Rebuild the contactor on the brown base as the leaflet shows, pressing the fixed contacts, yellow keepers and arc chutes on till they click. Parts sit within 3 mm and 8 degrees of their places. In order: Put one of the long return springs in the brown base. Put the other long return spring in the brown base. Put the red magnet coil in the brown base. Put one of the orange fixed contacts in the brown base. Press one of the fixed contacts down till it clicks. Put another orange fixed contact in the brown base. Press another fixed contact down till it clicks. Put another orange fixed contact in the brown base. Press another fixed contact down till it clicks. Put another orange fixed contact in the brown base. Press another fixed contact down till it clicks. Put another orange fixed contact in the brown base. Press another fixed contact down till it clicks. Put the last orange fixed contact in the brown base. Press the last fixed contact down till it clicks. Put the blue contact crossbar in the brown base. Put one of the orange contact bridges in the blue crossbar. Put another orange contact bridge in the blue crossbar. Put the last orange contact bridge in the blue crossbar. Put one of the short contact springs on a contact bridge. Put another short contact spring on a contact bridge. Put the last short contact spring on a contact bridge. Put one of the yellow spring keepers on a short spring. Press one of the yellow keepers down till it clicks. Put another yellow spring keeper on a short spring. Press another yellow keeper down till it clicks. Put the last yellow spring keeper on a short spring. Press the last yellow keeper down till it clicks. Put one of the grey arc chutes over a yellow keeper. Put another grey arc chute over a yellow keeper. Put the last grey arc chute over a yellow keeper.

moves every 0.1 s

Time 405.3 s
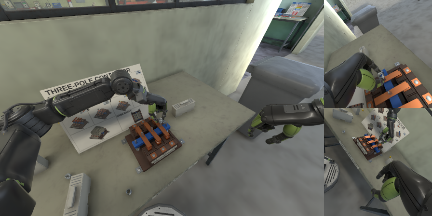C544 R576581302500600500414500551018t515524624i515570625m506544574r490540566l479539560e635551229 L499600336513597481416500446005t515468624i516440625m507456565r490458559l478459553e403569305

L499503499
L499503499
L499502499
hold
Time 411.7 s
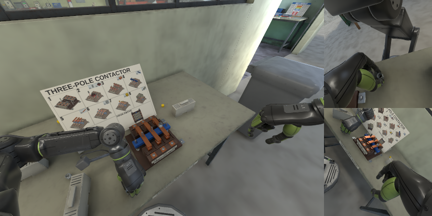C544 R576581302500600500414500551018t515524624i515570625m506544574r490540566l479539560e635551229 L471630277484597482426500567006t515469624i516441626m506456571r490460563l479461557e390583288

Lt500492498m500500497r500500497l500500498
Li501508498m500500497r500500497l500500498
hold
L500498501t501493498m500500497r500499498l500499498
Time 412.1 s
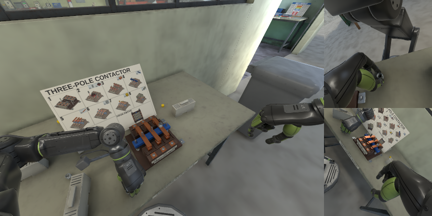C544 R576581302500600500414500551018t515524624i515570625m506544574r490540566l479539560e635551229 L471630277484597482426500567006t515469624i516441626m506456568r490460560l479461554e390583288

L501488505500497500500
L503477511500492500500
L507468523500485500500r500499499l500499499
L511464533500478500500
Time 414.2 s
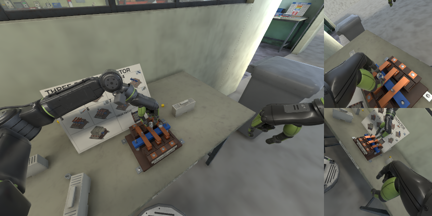C544 R576581302500600500414500551018t515524624i515570625m506544574r490540566l479539560e635551229 L490599329507597478405500470006t515469624i516442626m506456566r490458558l478459552e398568301

L500502499
L499503498
L499503499
L499503499
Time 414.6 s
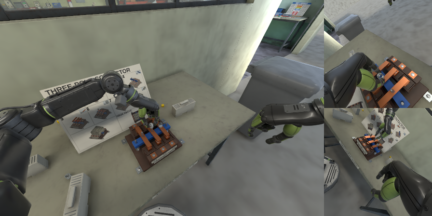C544 R576581302500600500414500551018t515524624i515570625m506544574r490540566l479539560e635551229 L490600329507597478405500470006t515470625i516442626m506456566r490458558l478459552e398569301

L499503499
L499502499
hold
hold
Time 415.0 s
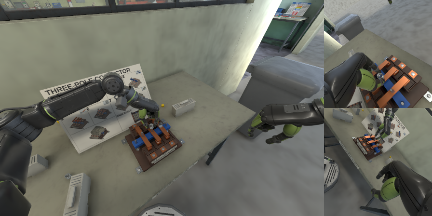C544 R576581302500600500414500551018t515524624i515570625m506544574r490540566l479539560e635551229 L490602329507597478405500470006t515470625i516442626m506456566r490458558l478459552e398570300

hold
L499509499
L499517499
L499515499
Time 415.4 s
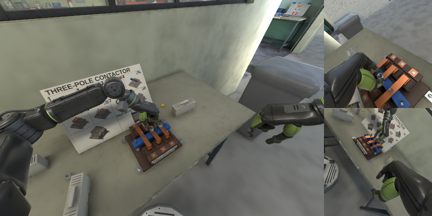C544 R576581302500600500414500551018t515524624i515570625m506544574r490540566l479539560e635551229 L490606329507597477405500470006t515470625i516442626m506456566r490458558l478459552e397571300

L499508499
L499503499
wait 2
Lt500496499i500503499
Lt500501500i500501500
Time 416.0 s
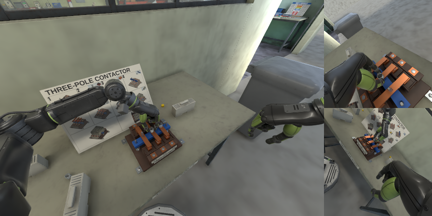C544 R576581302500600500414500551018t515524624i515570625m506544574r490540566l479539560e635551229 L490608329507597478405500470007t515470625i516441626m506456566r490458558l478459552e397573299

Lt500502500i500498500
Lt500504500i499496500
Lt500509499i499488499m500500502r500500502l500500502
Lt500506499i499490499m500502504l500500503
Lt500502500m500501504l500500503
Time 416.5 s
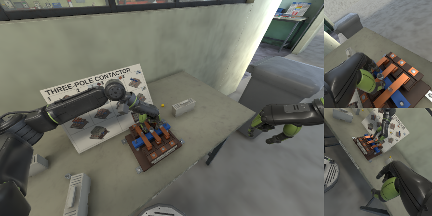C544 R576581302500600500414500551018t515524624i515570625m506544574r490540566l479539560e635551229 L490608329507597478405500470019t515478624i515431625m506456568r490458560l478459554e397573299

Lt500498500i500499500m500501504r500500502l501502503
Ll501502503
L499498500m500500502r500500502l501501503
L499491499m500500502r500500502l500500502
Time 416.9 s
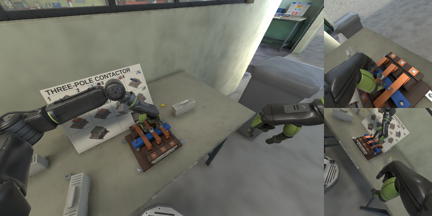C544 R576581302500600500414500551018t515524624i515570625m506544574r490540566l479539560e635551229 L490608329507597477405500470017t515476624i515430625m507457572r490459562l479461558e397572299

L499480498r500500502
L487477496i500501500m500499502r500500502l500500501
L466482491
L452487488r500501501
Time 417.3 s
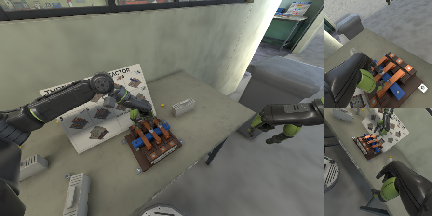C544 R576581302500600500414500551018t515524624i515570625m506544574r490540566l479539560e635551229 L480599327507597478405500470017t515476624i515430625m507457574r490459565l479461560e392569296

L447490487r500501501
L447492486e468486462
L448495485
L449498483r500500501
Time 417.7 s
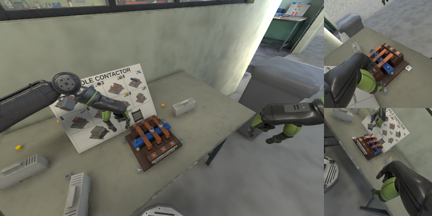C544 R576580302500600500414500551018t515524624i515570625m506544574r490540566l479539560e635551229 L458596321508597478405501470017t515476624i515431625m507457574r490460565l479461560e378563279

L450502480
L451507477
L453511476
L456515474
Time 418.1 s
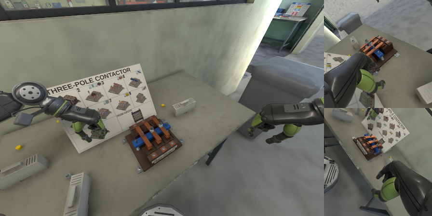C544 R576580302500600500414500551018t515524624i515570625m506544574r490540566l479539560e635551229 L436600311508597478405501470017t515476624i515431625m507457574r490460566l479461560e369556257

L459519472
L461522471
L462523471
L464523472
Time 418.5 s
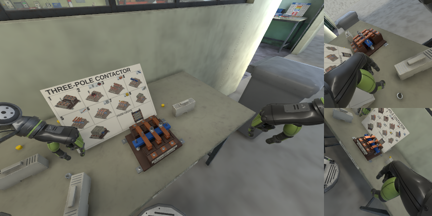C544 R576580302500600500414500551018t515524624i515570625m506544574r490540566l479539560e635551230 L419610298508597478405501470017t515476624i515431625m507457574r490460566l479461560e368546239

L467521474
L473518479
L482515486
L491509493
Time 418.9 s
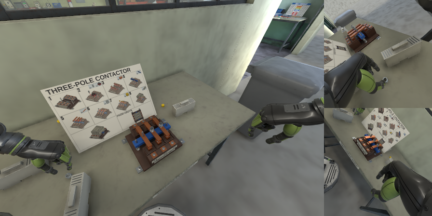C544 R576580302500600500414500551018t515524624i515570625m506544574r490540566l479539560e635551230 L409618290508597478405501470017t515476624i515431625m507457574r490460566l479461560e369541231

L497503498
L500500500
hold
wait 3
L502500501
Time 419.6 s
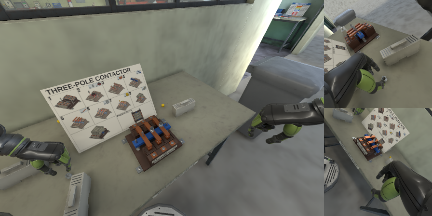C544 R576580302500600500414500551018t515524624i515570625m506544574r490540566l479539560e635551230 L408619290507597477405500470017t515476624i515431625m507457574r490460566l479461560e369541231

hold
hold
hold
L500508500t500498500i501503500
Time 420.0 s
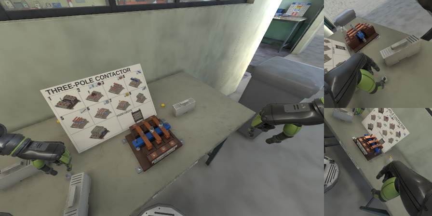C544 R576580302500600500414500551018t515524624i515570625m506544574r490540566l479539560e635551230 L409619290507597477405500470017t515476624i515431625m507457574r490460566l479461560e369541231

L500518500t500494499i501507499m500500497r500500497l500500498
L500521500t500498500i500503500m499500500r500500499l501500500
L500519500t499501500i499498500r500500501
L501514500m500500502l500500501
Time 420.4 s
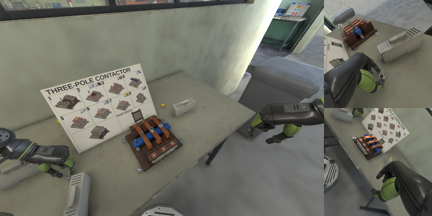C544 R576580302500600500414500551018t515524624i515570625m506544574r490540566l479539560e635551230 L409627290508597477405500470013t515473624i515434625m506457573r490460565l479461559e368543235

L501510500t500502500
hold
L500501500
hold
hold
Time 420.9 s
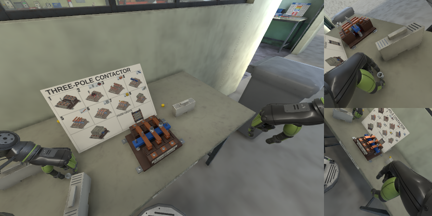C544 R576580302500600500414500551018t515524624i515570625m506544574r490540566l479539560e635551230 L409630290507597477405500470016t515475624i515432625m506457574r490460566l479461560e368544236

Lt500496500i500504500
L501498499
Lt500496500i500505500
L500499500t500497500i501505500
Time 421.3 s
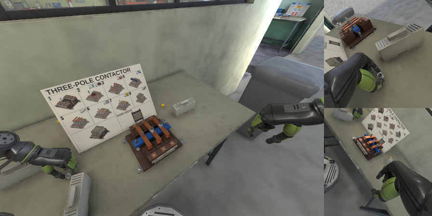C544 R576580302500600500414500551018t515524624i515570625m506544574r490540566l479539560e635551230 L409630290507597477405500470009t515471624i515437625m506457574r490460566l479461560e368544236

Lt500497500i501505500
Lt500497500i501505500
Lt500501500i500501500
Lt500496499i500504498m500500499r500500499l500500499
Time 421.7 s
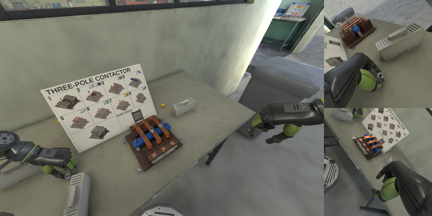C544 R576580302500600500414500551018t515524624i515570625m506544574r490540566l479539560e635551230 L409630290507597477405500470007t515470624i516440626m506457574r490460566l479461560e368544236

Lt500494499i500506498m500500497r500500497l501500497
Lt501493498
Li501505499m500500497r500500497l501500497
Li501506498m500500497r500500497
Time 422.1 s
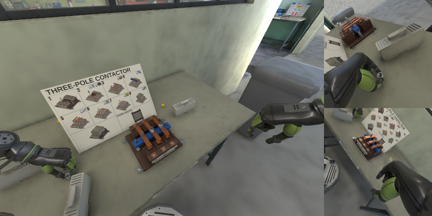C544 R576580302500600500414500551018t515524624i515570625m506544574r490540566l479539560e635551230 L409630290507597477405500470005t515468624i516440625m507456571r490460563l479461556e368544236

L502498501m500500497l500500498
L508489503m500500497r500500497l500499498
L516479507
L530474514m500500497r499499498l500499499
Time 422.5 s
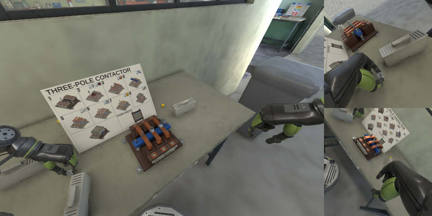C544 R576580302500600500414500551018t515524624i515570625m506544574r490540566l479539560e635551230 L414624293507597477405500470005t515469624i516441625m507456567r491460559l479460554e368544236

L543472520
L548472522
L549472523
L549474523
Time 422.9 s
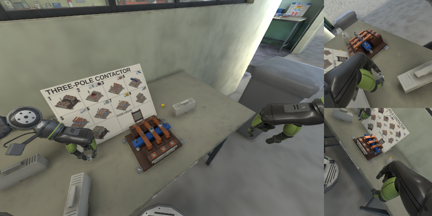C544 R576580302500600500414500551018t515524624i515570625m506544574r490540566l479539560e635551230 L435612302507597477405500470005t515469624i516441625m507456566r490459559l479459553e368550245

L549475523
L549478523e510523548
L551479523e516519553
L552481524e522518555
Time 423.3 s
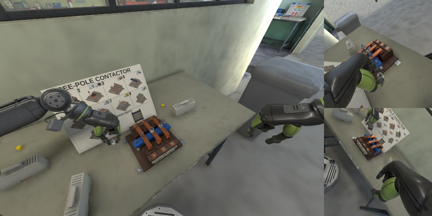C544 R576581302500600500414500551018t515524624i515570625m506544574r490540566l479539560e635551229 L457603313507597477405500470005t515469624i516441625m507456566r490459559l479459553e372561267

L551484523e528517554
L548485522e530510549
L543487519
L530496512
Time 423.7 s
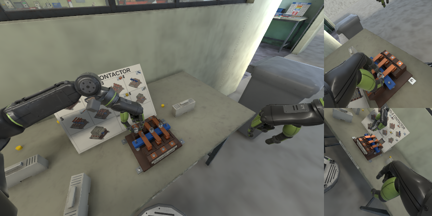C544 R576581302500600500414500551018t515524624i515570625m506544574r490540566l479539560e635551229 L477597322507597477404500470005t515469624i516441625m507456566r490459559l479459553e385566289

L516504506
L505505502
hold
L499499499
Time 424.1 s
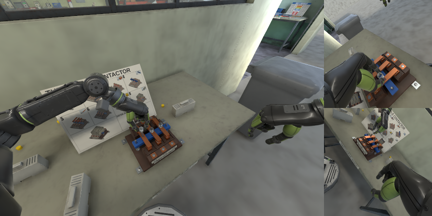C544 R576581302500600500414500551018t515524624i515570625m506544574r490540566l479539560e635551229 L480599323507597477405500470005t515469624i516441625m507456566r490459559l479459553e389568293

hold
hold
hold
L498499498
hold
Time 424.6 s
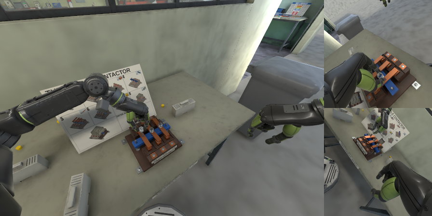C544 R576581302500600500414500551018t515524624i515570625m506544574r490540566l479539560e635551229 L480599323507597477405500470005t515469624i516441625m507456566r490459559l479459553e389567293

hold
hold
L500500499
L501500499
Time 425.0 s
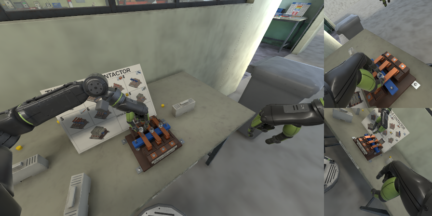C544 R576581302500600500414500551018t515524624i515570625m506544574r490540566l479539560e635551229 L480599323507597477405500470005t515469624i516441625m507456566r490459559l479459553e389568293

L500501499
L500502499
L499503499
L499503499
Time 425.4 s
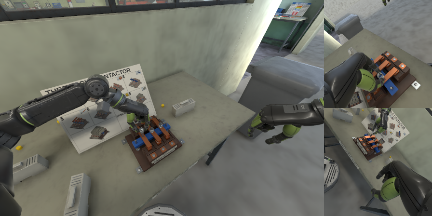C544 R576581302500600500414500551018t515524624i515570625m506544574r490540566l479539560e635551229 L480601323507597477405500470005t515469624i516441625m507456566r490459559l479459553e389568293

L499503499
L500503499
L500502499
hold
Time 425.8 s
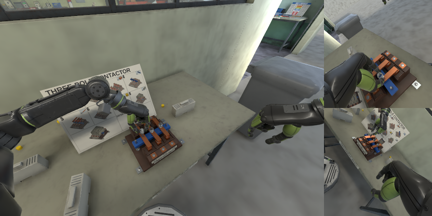C544 R576581302500600500414500551018t515524624i515570625m506544574r490540566l479539560e635551229 L480602323507597478405500470005t515469624i516441625m507456566r490459559l479459553e389569292

hold
hold
L499508499
L499517499
L499516499
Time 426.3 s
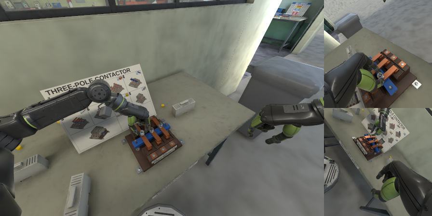C544 R576581302500600500414500551018t515524624i515570625m506544574r490540566l479539560e635551229 L480606323507597477405500470005t515469624i516441625m507456566r490459559l479459553e389570292

L499509499
hold
hold
hold
Lt500497499i500503499
